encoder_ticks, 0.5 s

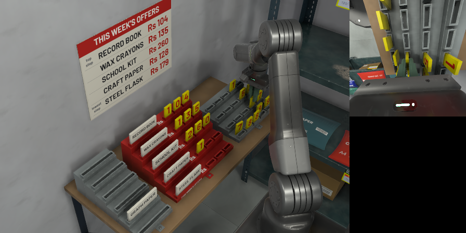R joints 42 48 72 0 59 49, 440 -434 84, 0 0 -100, 100 -1 0, 7. Torso joints 433. Base. Camera -133 760 1129, 48 -58 -67, -77 -64 0
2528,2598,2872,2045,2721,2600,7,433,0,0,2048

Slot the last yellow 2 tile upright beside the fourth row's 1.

2493,2529,2914,2046,2749,2402,0,433,0,0,2048
